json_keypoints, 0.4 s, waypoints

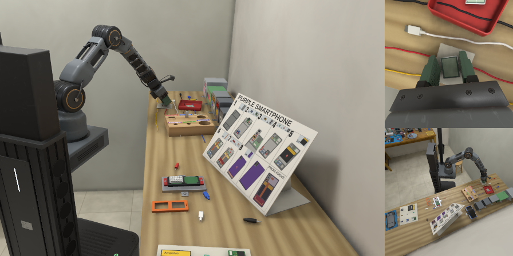R 622 -204 885, 40 -41 -82, -71 -70 0, 39. Base. Camera -880 -784 1414, 89 25 -39, 29 -96 5
{"arm": {"points": [573.7, -154.9, 983.5, 643.1, -182.8, 885.1, 601.2, -224.4, 885.1]}, "base": [0.0, 0.0, 0.000]}

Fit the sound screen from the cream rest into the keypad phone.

{"arm": {"points": [573.8, -154.9, 983.4, 638.8, -187.2, 885.0, 605.6, -220.1, 885.0]}, "base": [0.1, 0.0, 0.000]}
